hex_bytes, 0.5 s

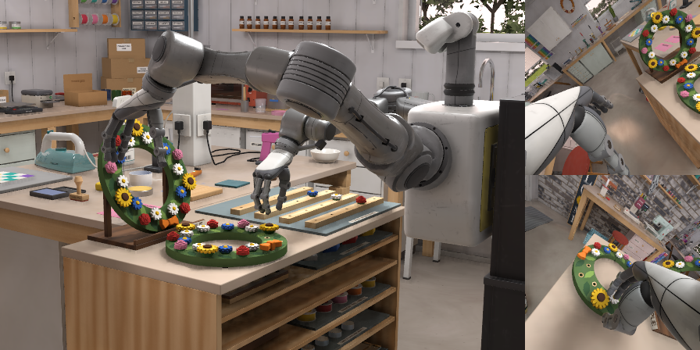R 30 474 2053, 0 100 0, -72 0 -70, 35, tips 15 27 133, 25 77 135, 7 79 135, -11 43 70. L -240 270 1594, 0 100 0, 84 0 -54, 104, tips 9 10 133, 25 -112 135, 6 -113 135, -11 -113 131. Base. Camera 1421, 0 19 98, 100 -1 0

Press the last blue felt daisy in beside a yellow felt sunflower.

54A3207C87FB80492EA047FD7CB80E7FF80B8088007FF8108007FF80F800800800800800800000800800800800800800800800800800800800800800800
